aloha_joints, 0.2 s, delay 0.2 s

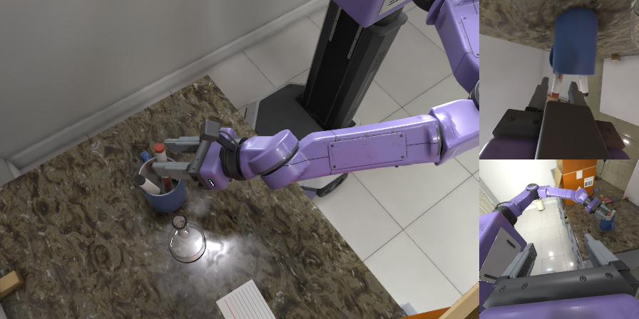R joints 134 78 79 128 138 64 -55, 353 -100 346, 5 91 -42, 100 -6 -2, 94. L joints 96 63 76 93 132 28 -68, 654 210 123, 60 -69 -42, 79 60 13, 41. Torso joints 751. Camera 745 529 754, -27 -35 -90, -82 58 3
[1.671, 1.099, 1.330, 1.625, 2.304, 0.493, -1.188, 0.44, 2.346, 1.364, 1.375, 2.233, 2.409, 1.117, -0.965, 1.00, 0.751]

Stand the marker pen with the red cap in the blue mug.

[1.804, 1.334, 1.325, 1.770, 2.211, 0.669, -1.178, 0.44, 2.345, 1.365, 1.375, 2.233, 2.409, 1.118, -0.966, 1.00, 0.751]
